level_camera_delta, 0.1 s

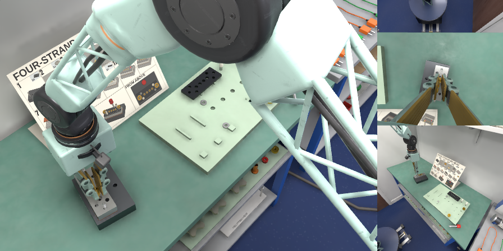R -222 919 514, 0 100 0, -78 0 -62, 8. Camera 1041, 0 79 61, 100 0 0

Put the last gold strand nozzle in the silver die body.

R500518500500500500492
